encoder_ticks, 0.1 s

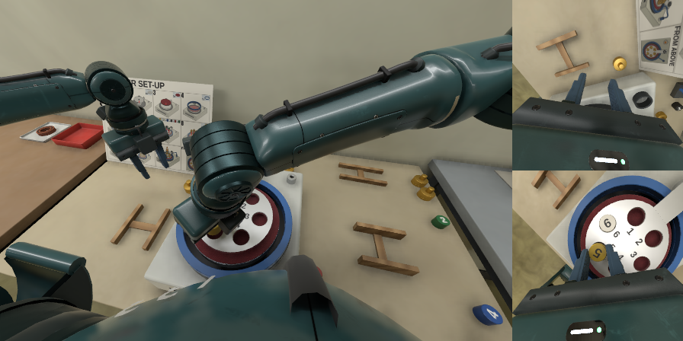R joints 109 -2 -96 116 87 -65 -118, 271 136 949, 17 30 -94, 86 -50 -1, 30. L joints 114 74 -112 116 96 -88 -79, 390 341 933, 1 0 -100, 87 -50 0, 41. Torso joints 336. Base. Head 12 45. Camera 109 17 1266, 69 15 -71, 21 -98 0
3289,2027,959,3370,3033,1305,702,30,3345,2886,777,3367,3142,1043,1147,41,336,0,0,2048,2185,2560

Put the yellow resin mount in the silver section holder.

3281,2019,944,3369,3019,1309,708,0,3345,2887,777,3367,3142,1043,1147,41,336,0,0,2048,2185,2559
